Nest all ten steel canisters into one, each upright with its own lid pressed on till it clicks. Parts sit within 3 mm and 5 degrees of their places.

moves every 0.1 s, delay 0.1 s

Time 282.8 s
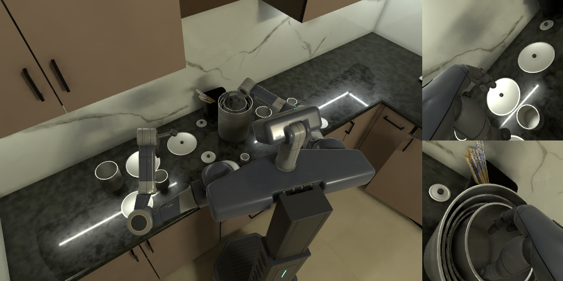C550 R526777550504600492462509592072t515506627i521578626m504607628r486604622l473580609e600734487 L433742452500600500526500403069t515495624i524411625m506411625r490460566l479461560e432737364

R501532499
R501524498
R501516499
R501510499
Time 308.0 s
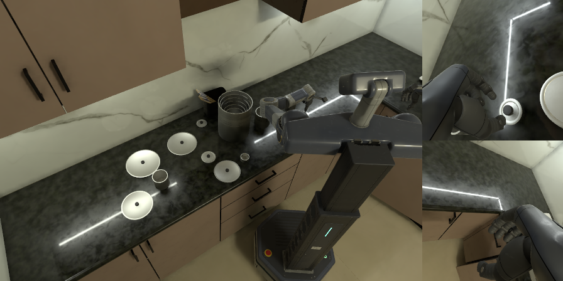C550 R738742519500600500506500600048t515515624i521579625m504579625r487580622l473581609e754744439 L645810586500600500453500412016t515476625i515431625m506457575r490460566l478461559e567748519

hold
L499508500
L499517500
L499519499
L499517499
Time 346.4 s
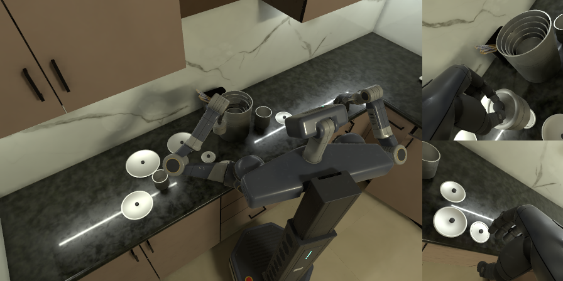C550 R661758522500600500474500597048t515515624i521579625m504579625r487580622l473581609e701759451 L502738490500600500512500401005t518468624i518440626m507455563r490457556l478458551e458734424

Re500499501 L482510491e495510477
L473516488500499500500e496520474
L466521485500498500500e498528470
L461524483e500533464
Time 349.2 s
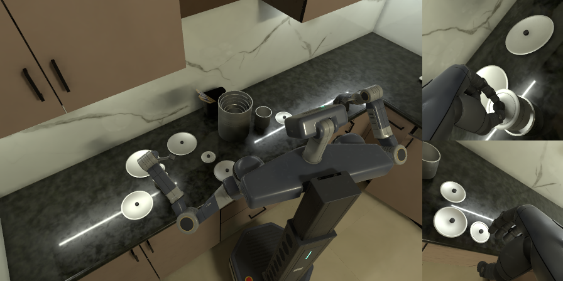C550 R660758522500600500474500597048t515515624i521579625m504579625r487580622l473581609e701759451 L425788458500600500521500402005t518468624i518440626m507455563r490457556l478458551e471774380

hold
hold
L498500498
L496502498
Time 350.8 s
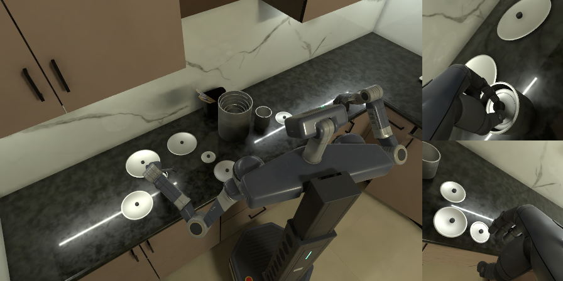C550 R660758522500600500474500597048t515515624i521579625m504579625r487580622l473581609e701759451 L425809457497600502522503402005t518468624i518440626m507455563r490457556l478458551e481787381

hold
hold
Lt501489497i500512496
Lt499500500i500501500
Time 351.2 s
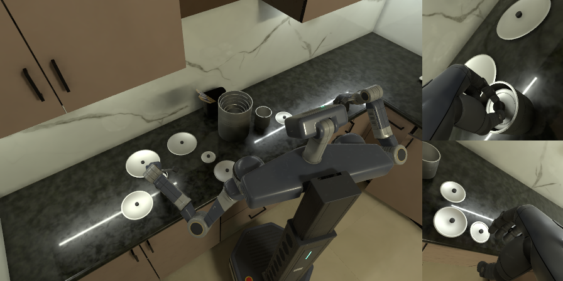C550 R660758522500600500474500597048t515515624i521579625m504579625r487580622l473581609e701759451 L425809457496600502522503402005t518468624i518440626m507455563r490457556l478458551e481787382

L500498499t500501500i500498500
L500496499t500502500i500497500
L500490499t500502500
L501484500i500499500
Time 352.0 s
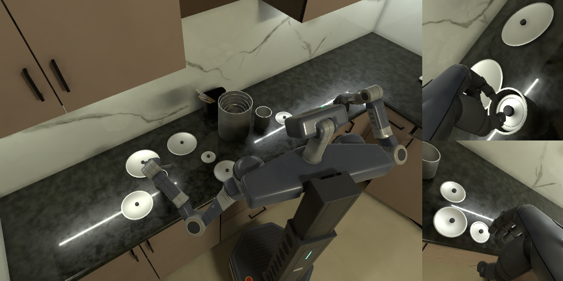C550 R660758522500600500474500597048t515515624i521579625m504579625r487580622l473581609e701759451 L425799457496600502522503402010t517471625i517437626m507456566r490458558l478459552e477783382

L500493499m499500505r500502504l500501504
Lm499500502l501501504
Lm500500502
Li499500500m500500502r500500502
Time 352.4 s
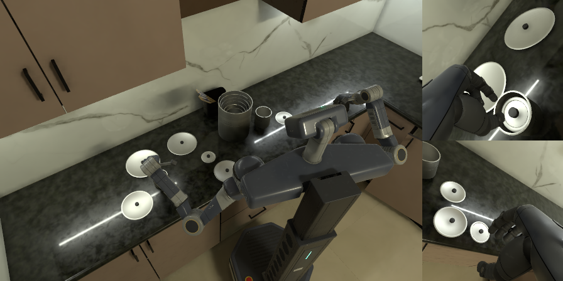C550 R660758522500600500474500597048t515515624i521579625m504579625r487580622l473581609e701759451 L425795457496600502522503402010t515471625i516436626m506456572r490461563l478461558e476782382

Lm500500502l500500501
Lm500500501r500499501
Lm500501501r500499501
L500500499
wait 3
Lt500504501i500494501m500500504
Lt499517502i501481502m499496520
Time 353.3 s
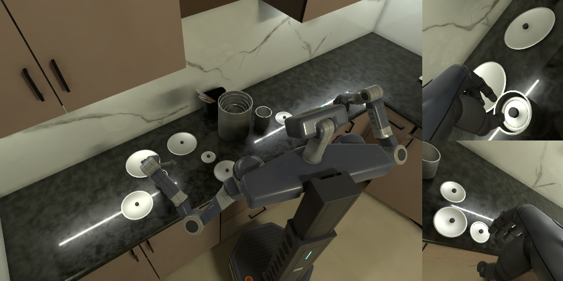C550 R660758522500600500474500597048t515515624i521579625m504579625r487580622l473581609e701759451 L425796457496600502522503402009t515471625i515436626m506457574r490460566l478461559e476782382

Lt499531501i503469501m498475542
Lt500536498i507467498m499451546
Lt501527496i508476496m501443530
Lm502462509
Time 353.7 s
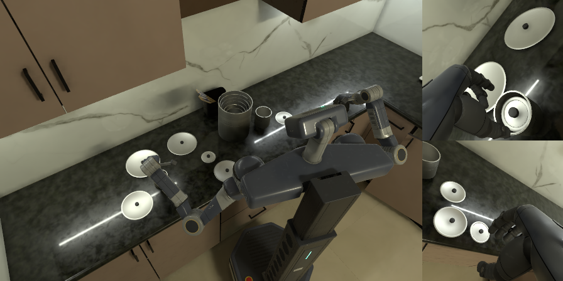C550 R660758522500600500474500597048t515515624i521579625m504579625r487580622l473581609e701759451 L425796457496600502522503402062t514498626i518406627m504436616r490460566l478461559e476782382

Lm502480500
hold
L502500500t500496501i500504501m500505500
L510502505t500488502i500512501m500511500
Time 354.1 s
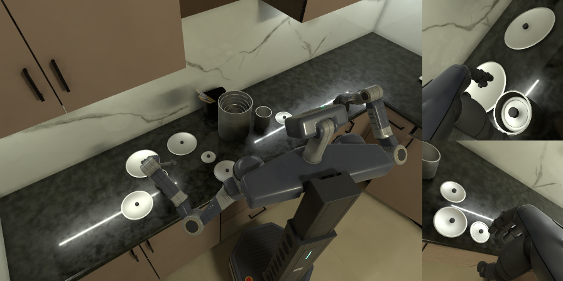C550 R660758522500600500474500597048t515515624i521579625m504579625r487580622l473581609e701759451 L425795457496600502522503402096t515512623i524394624m507395626r490460566l478461559e476782382

L520504512t500487501i500512501m500511500
L531506520500500499500t500487500i500508499m500512500e506509504
L539508526t500490500i500508499m500512500e507510506
L542510528t499488500i500510500m500512500
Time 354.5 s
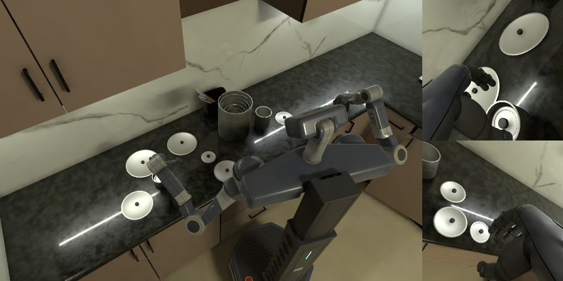C550 R660758522500600500474500597048t515515624i521579625m504579625r487580622l473581609e701759451 L433797463497600502522503402076t516499625i524407626m506408626r490460566l478461559e478785383

L543510528499500499500t500493500i500512500m500506500
L543510528t500496500i500505500m500505500
L543510528t500497500i500505500m500504500e506509514
L543510528500501499500t500497500i500503500e504508515
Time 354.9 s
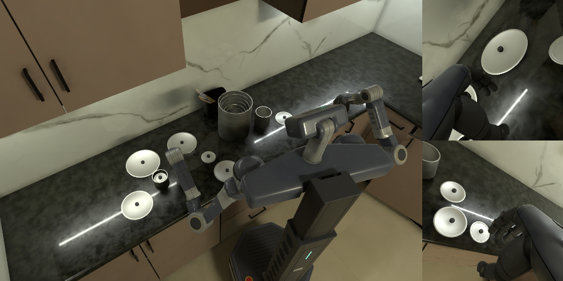C550 R660758522500600500474500597048t515515624i521579625m504579625r487580622l473581609e701759451 L452802476498600501522501402055t515489625i524419625m506419626r490460566l478461559e482790388

L543510528t500496500e504508518
L544510528500500499500t500498500m500502500e504507520
L543509528t500491499i500505499m500505499r500500499l501499499e503505521
L540509526t500499500i500501500m500500499r500500501l501500500
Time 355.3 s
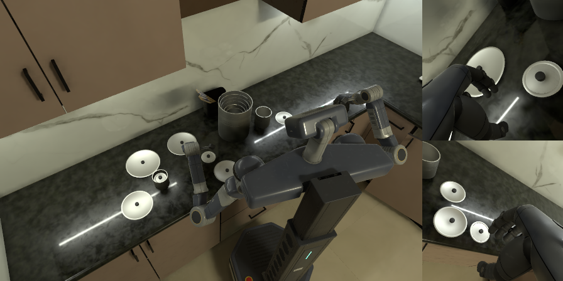C550 R660758522500600500474500597048t515515624i521579625m504579625r487580622l473581609e701759451 L471807489499600500521500402048t515485625i524422625m506422626r490460566l478461559e484794396

L535508523500500499500i500499500m500499500
L526506517r500500501l500500501
L516504510i500499500
L508502504
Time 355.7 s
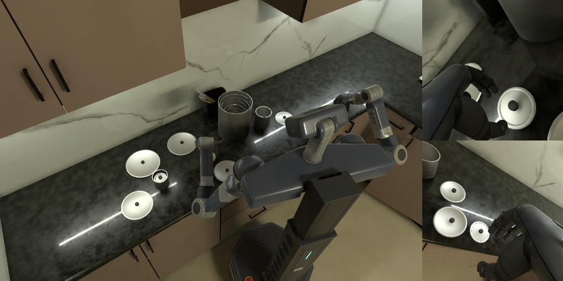C550 R661758522500600500474500597048t515515624i521579625m504579625r487580622l473581609e701759451 L486810499500600500521500402046t515484624i524422625m506423625r490460566l479461560e485795405

hold
hold
hold
hold
hold
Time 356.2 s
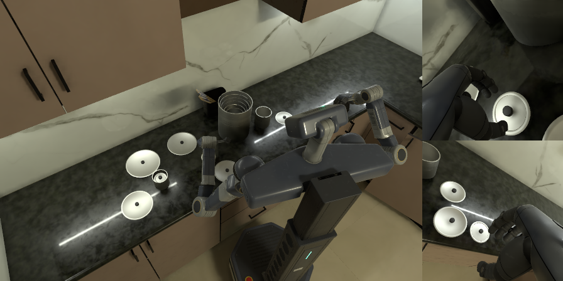C550 R660758522500600500474500597048t515515624i521579625m504579625r487580622l473581609e701759451 L488811500500600500521500402046t515484625i524422625m506423625r490460566l479461560e485796406

L499499499
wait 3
L499508499t500494500i500505500m500505500
L499517499
L500520499i500505500m500505500e508506494
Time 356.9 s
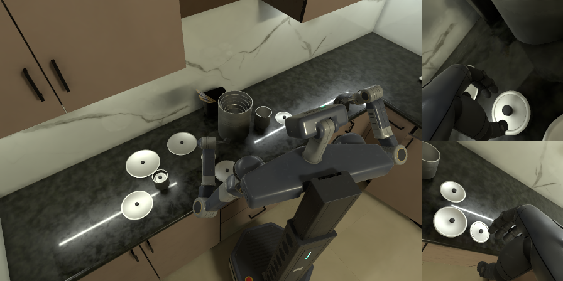C550 R661758522500600500474500597048t515515624i521579625m504579625r487580622l473581609e701759451 L488814500500600500522500402042t515482625i524425625m506425625r490460566l479461560e486796405

L500518499t500495500i500505500m500505500
L500514499t500496500i500505500m500505500
L500509499t500495500i500505500m500505500
Lt500495500i500505500m500505500
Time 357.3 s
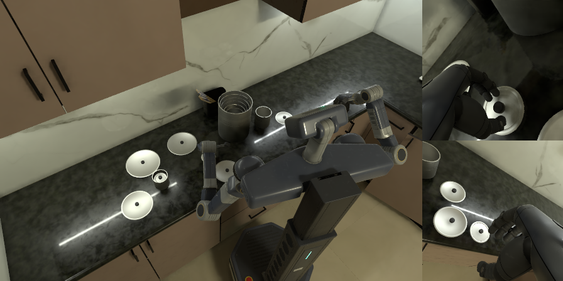C550 R660758522500600500474500597048t515515624i521579625m504579625r487580622l473581609e701759451 L488821501500600500521500402030t515476625i524431625m506431625r490460566l479461560e490799403

L500501499t500495500i500505500m500505500
Lt500495500i500505500m500505500
Lt500495500i500505500m500505500
Lt500495500i500505500m500505500
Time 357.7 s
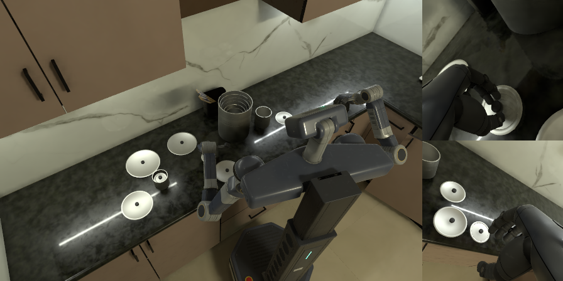C550 R661758522500600500474500597048t515515624i521579625m504579625r487580622l473581609e701759451 L488822500500600500521500402018t515470625i524437625m506437626r490460566l479461560e490800402

Lt500495500i500505500m500506500
Lt500499500m500501500
Lt500492498i499503499m500503498r500500499l500500499
Lt501485494i499505497m499506496r500500497l500500497
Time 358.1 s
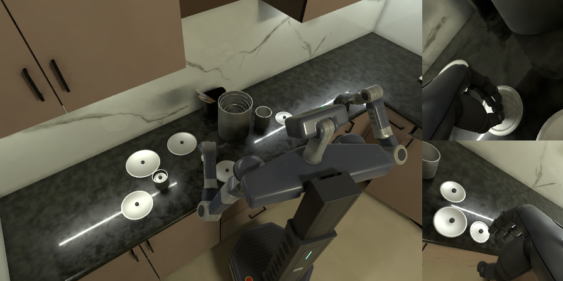C550 R661758522500600500474500597048t515515624i521579625m504579625r487580622l473581609e701759451 L488821501500600500521500402013t515469625i524440626m506440626r490460566l479461560e490799402

Lt502479492i498508496m499509495
Lt502481493r500500497l501500497
Li498509497m500510496r500500497l501499497
Lt501483494r500500497
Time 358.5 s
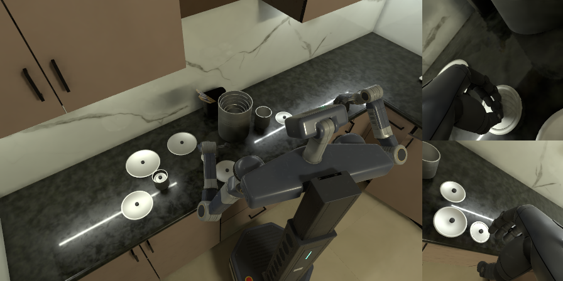C550 R660758522500600500474500597048t515515624i521579625m504579625r487580622l473581609e701759451 L488822500500600500521500402010t516466624i523440625m506440625r490460563l479461557e490800402

Lr500500497l500500498
L500497499r500500497l500500498
L499487499
L496477497r500499497l500499498
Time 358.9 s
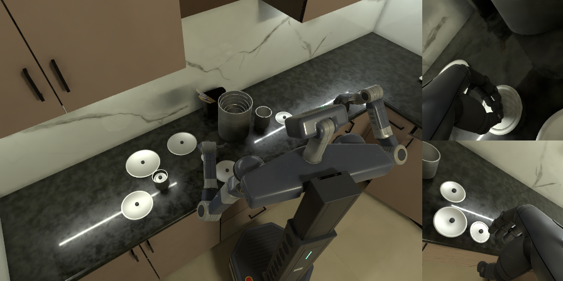C550 R660758522500600500474500597048t515515624i521579625m504579625r487580622l473581609e701759451 L488821500500600500521500402010t516466624i523440625m506440625r490460559l479460554e490799402

L485474488500499500500
L471475479500498500500
L462479473500497500500r499499499l500499499e490490483
L459484471500497500500e491491480
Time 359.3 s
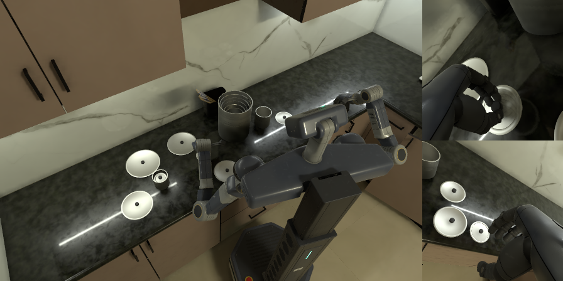C550 R661758522500600500474500597048t515515624i521579625m504579625r487580622l473581609e701759451 L479810494500600500524500403010t516466624i523440625m506440625r490459557l479459552e486796401

L458486470500497500500e493492481
L457486470500497500500r500498499e494491483
L458486470499497500500e493490484
L458486470499497500500e492489486
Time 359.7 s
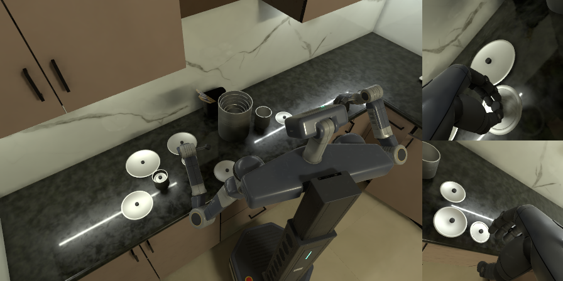C550 R660758522500600500474500597048t515515624i521579625m504579625r487580622l473581609e701759451 L460803481500600500528500404010t516466624i523440625m506440625r490458556l478458551e483793392

L458486471500497500500e491488486
L458486470500497500500
L458486470500497500500
L459487471500497500500
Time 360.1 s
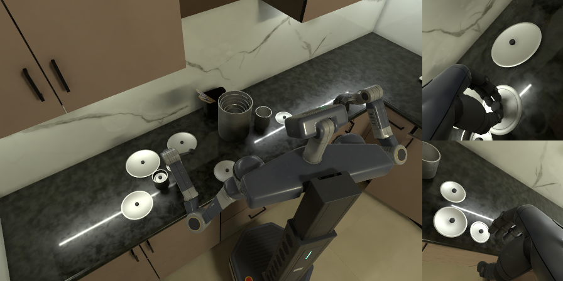C550 R660758522500600500474500597048t515515624i521579625m504579625r487580622l473581609e701759451 L442797468500600500532500405010t516466624i523440625m506440625r490457556l478458551e479788386

L462494473500496500500
L468503477500496500500e497493492
L481510486
L493512494500499501500
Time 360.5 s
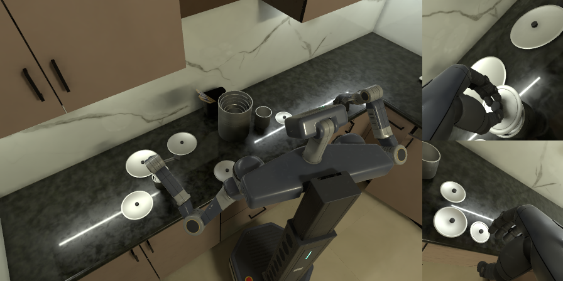C550 R660758522500600500474500597048t515515624i521579625m504579625r487580622l473581609e701759451 L426796458501600500537500407010t516466624i523440625m506440625r490457556l478458551e477783382

L499509498
hold
hold
hold
hold
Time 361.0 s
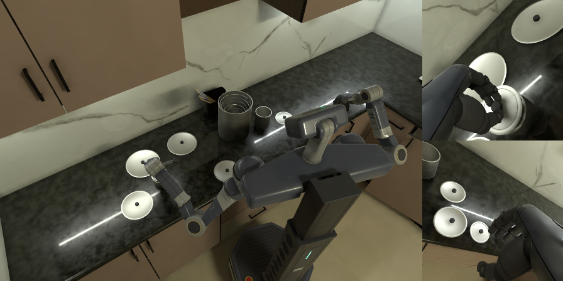C550 R660758522500600500474500597048t515515624i521579625m504579625r487580622l473581609e701759451 L425800457500600500538500407010t516466624i523440625m506440625r490457556l478458551e478785382

hold
L501499499
hold
L501499499
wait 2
L501506500
L501512500
L500513499
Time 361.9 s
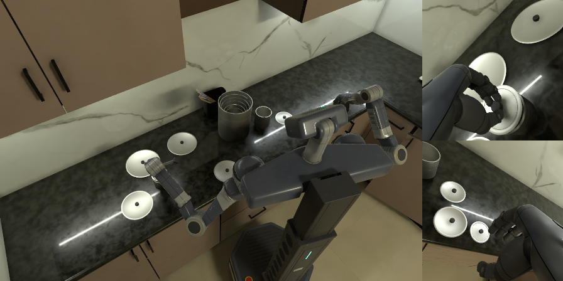C550 R660758522500600500474500597048t515515624i521579625m504579625r487580622l473581609e701759451 L426800457500600500538500407010t516466624i523440625m506440625r490457556l478458551e479785382

L500512499
L501510499
L501512499
L500512499
